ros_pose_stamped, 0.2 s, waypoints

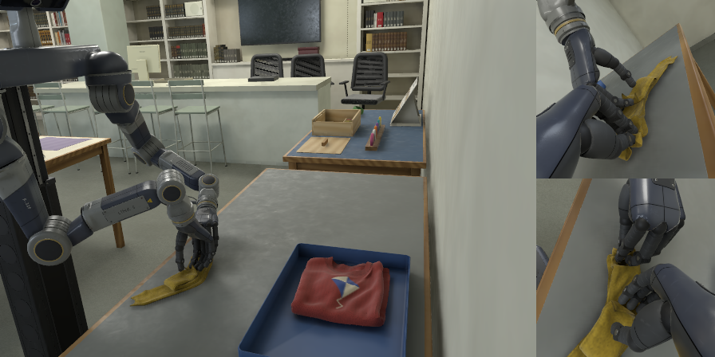R 373 35 36, -11 -34 -93, 29 89 -36, 26, tips 15 26 124, 21 67 125, 4 67 125, -12 67 122, -28 70 109. L 358 126 18, 16 -45 -88, -29 83 -48, 0, tips 14 -42 124, 22 -51 126, 4 -53 126, -13 -47 122, -28 -49 109. Base. Camera 912 -809 599, -32 89 -32, 95 32 -5
right_pose: {position: {x: 0.3727, y: 0.0347, z: 0.0363}, orientation: {x: -0.156, y: -0.971, z: 0.179, w: 0.030}}
right_gripper: {position: 0.0263}
right_thumb: {thumb_x: 0.0149, thumb_y: 0.0261, thumb_z: 0.1241}
right_index: {index_x: 0.0208, index_y: 0.0674, index_z: 0.1253}
right_middle: {middle_x: 0.0037, middle_y: 0.0675, middle_z: 0.1252}
right_ring: {ring_x: -0.0123, ring_y: 0.0673, ring_z: 0.1219}
right_little: {little_x: -0.0280, little_y: 0.0698, little_z: 0.1088}
left_pose: {position: {x: 0.3582, y: 0.1265, z: 0.0181}, orientation: {x: -0.164, y: 0.955, z: -0.242, w: 0.041}}
left_gripper: {position: 0.0000}
left_thumb: {thumb_x: 0.0138, thumb_y: -0.0424, thumb_z: 0.1242}
left_index: {index_x: 0.0220, index_y: -0.0507, index_z: 0.1258}
left_middle: {middle_x: 0.0043, middle_y: -0.0534, middle_z: 0.1260}
left_ring: {ring_x: -0.0128, ring_y: -0.0467, ring_z: 0.1220}
left_little: {little_x: -0.0276, little_y: -0.0488, little_z: 0.1092}
base: {forward: 0.0000, left: 0.0000, turn_left: 0.000}

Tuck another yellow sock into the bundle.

right_pose: {position: {x: 0.3717, y: 0.0352, z: 0.0507}, orientation: {x: -0.163, y: -0.973, z: 0.162, w: 0.028}}
right_gripper: {position: 0.0261}
right_thumb: {thumb_x: 0.0150, thumb_y: 0.0255, thumb_z: 0.1242}
right_index: {index_x: 0.0208, index_y: 0.0673, index_z: 0.1253}
right_middle: {middle_x: 0.0039, middle_y: 0.0678, middle_z: 0.1249}
right_ring: {ring_x: -0.0127, ring_y: 0.0669, ring_z: 0.1218}
right_little: {little_x: -0.0283, little_y: 0.0693, little_z: 0.1095}
left_pose: {position: {x: 0.3583, y: 0.1265, z: 0.0179}, orientation: {x: -0.164, y: 0.955, z: -0.242, w: 0.041}}
left_thumb: {thumb_x: 0.0199, thumb_y: -0.0755, thumb_z: 0.1066}
left_index: {index_x: 0.0186, index_y: -0.0299, index_z: 0.1161}
left_middle: {middle_x: 0.0049, middle_y: -0.0435, middle_z: 0.1208}
left_ring: {ring_x: -0.0128, ring_y: -0.0466, ring_z: 0.1219}
left_little: {little_x: -0.0275, little_y: -0.0488, little_z: 0.1092}
